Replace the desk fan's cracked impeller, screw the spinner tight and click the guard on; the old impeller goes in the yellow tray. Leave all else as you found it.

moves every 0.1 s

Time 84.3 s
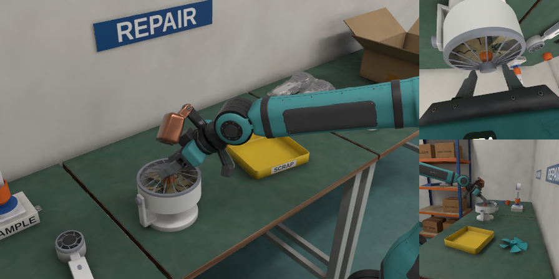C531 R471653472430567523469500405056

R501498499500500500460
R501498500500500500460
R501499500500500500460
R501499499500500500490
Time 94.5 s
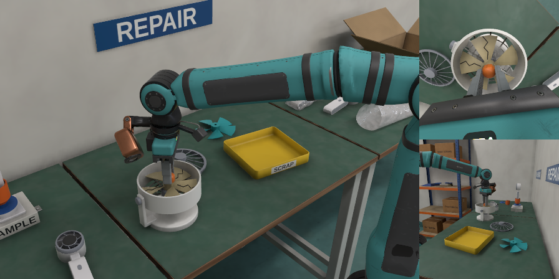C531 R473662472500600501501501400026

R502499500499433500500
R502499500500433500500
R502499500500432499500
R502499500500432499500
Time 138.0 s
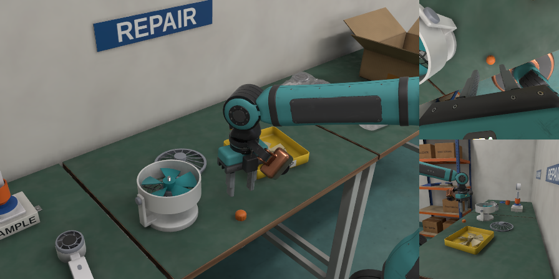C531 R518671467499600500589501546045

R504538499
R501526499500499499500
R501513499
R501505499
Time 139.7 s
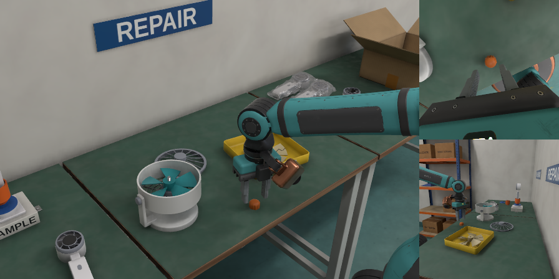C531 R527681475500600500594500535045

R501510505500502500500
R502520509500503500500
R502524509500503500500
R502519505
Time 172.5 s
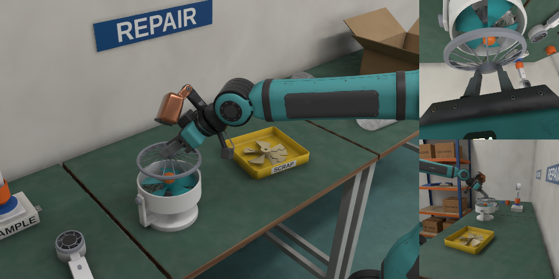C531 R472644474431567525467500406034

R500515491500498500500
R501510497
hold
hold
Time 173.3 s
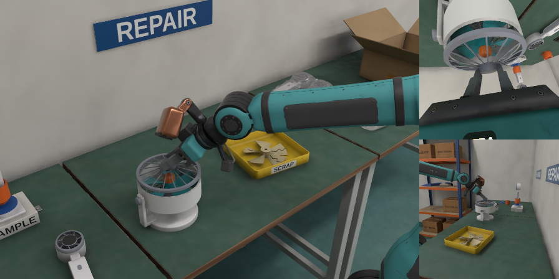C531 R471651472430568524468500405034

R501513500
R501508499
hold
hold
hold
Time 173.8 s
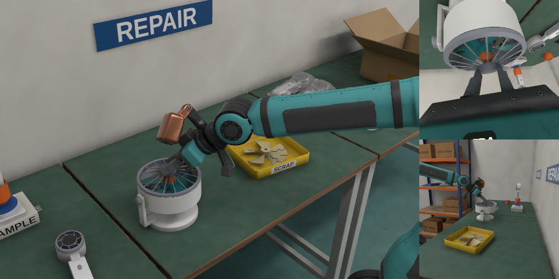C531 R471653472430567523468500405034

R500504499
R500509499
R500512499
R500515500
R500515500
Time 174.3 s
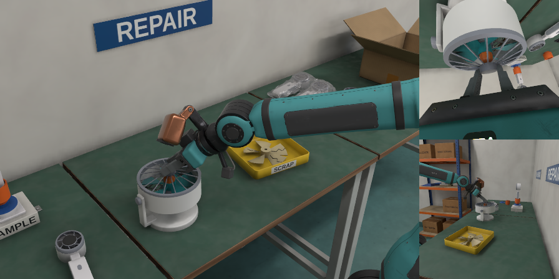C531 R471654472429566524468500405034

hold
hold
R500509499
R500504499
R500500499
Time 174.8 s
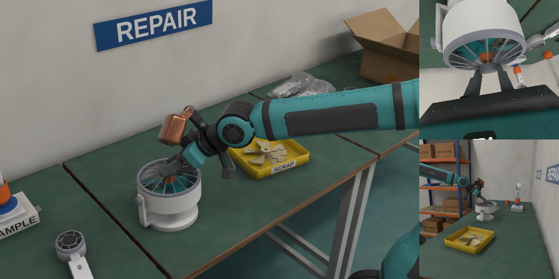C531 R471654472428566524468500405034

R500497499
R500496499
hold
hold
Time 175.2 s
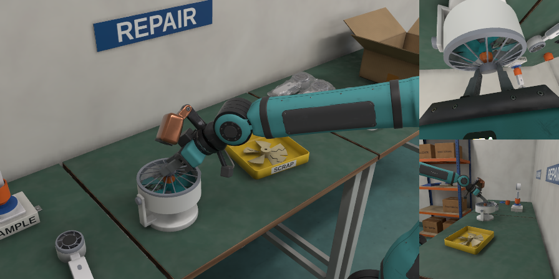C531 R471654472430568524468500405034

hold
R501496499500500501540
R501496499500500501540
R502498499500500500531
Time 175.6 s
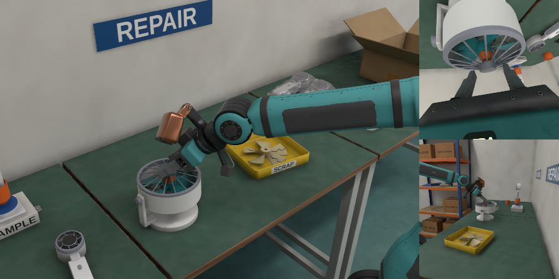C531 R471653472430567524468500405070

R501500500
hold
hold
R503490498
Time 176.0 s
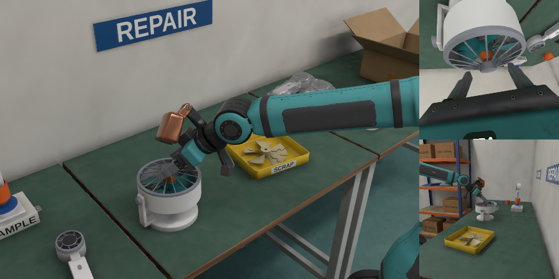C531 R471653472430568524468500405080

R509475497
R520463493
R536460489500500499500
R545466485499500498500
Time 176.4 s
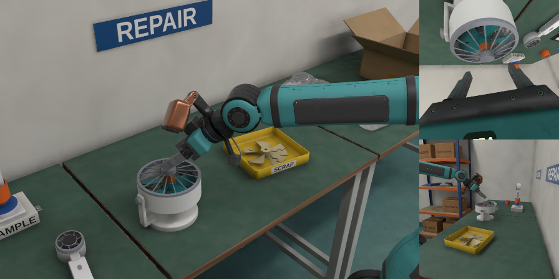C531 R475645471430568524468500405080

R547472485
R539480487499500498500
R528486491
R516492494
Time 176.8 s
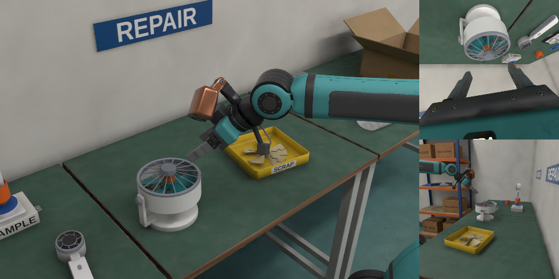C531 R490636466432569523468500405080

R507496497
hold
hold
hold
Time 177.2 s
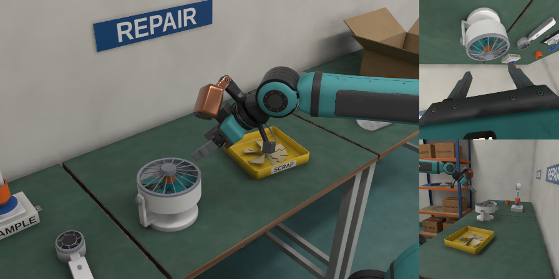C531 R493634465432570523468500405080

hold
hold
R500500500
hold
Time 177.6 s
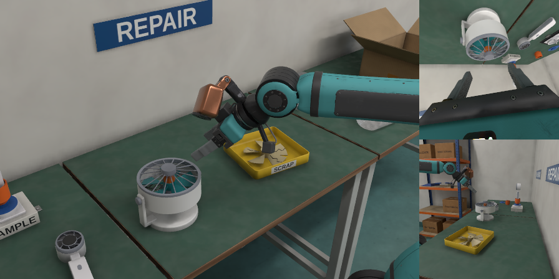C531 R493634465432570523468500405080

hold
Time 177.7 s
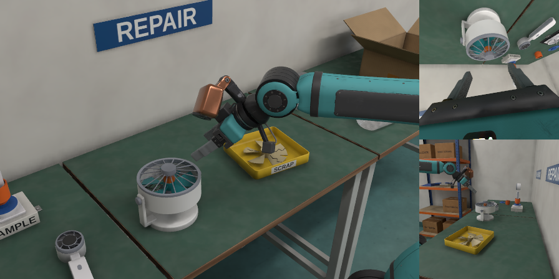C531 R493634465432570523468500405080

hold
hold
hold
hold
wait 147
done
